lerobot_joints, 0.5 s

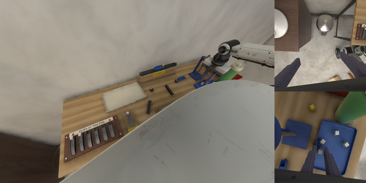R joints 86 107 -103 86 -97 71 76, 236 -706 834, -2 -16 -99, -100 8 0, 24. L joints 15 122 -4 99 122 -97 6, 323 493 1125, 0 0 -100, 0 -100 0, 128. Torso joints 350. Base. Head -35 52. Camera 132 -43 1311, 50 -35 -79, -57 -82 0
{"right_j1.pos": 86.0, "right_j2.pos": 106.7, "right_j3.pos": -103.0, "right_j4.pos": 86.1, "right_j5.pos": -96.8, "right_j6.pos": 71.2, "right_j7.pos": 76.1, "right_grip.pos": 19, "left_j1.pos": 15.5, "left_j2.pos": 121.6, "left_j3.pos": -3.9, "left_j4.pos": 99.0, "left_j5.pos": 122.4, "left_j6.pos": -97.4, "left_j7.pos": 5.7, "left_grip.pos": 100, "t1.pos": 349.6, "forward.pos": 0.0, "left.pos": 0.0, "turn_left.pos": 0.0, "pan.pos": -34.9, "tilt.pos": 52.1}

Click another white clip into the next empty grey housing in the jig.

{"right_j1.pos": 86.0, "right_j2.pos": 106.9, "right_j3.pos": -102.4, "right_j4.pos": 86.3, "right_j5.pos": -96.9, "right_j6.pos": 71.8, "right_j7.pos": 76.1, "right_grip.pos": 0, "left_j1.pos": 15.5, "left_j2.pos": 121.5, "left_j3.pos": -3.9, "left_j4.pos": 99.0, "left_j5.pos": 122.4, "left_j6.pos": -97.4, "left_j7.pos": 5.7, "left_grip.pos": 100, "t1.pos": 349.6, "forward.pos": -0.1, "left.pos": 0.0, "turn_left.pos": 0.0, "pan.pos": -34.9, "tilt.pos": 52.1}
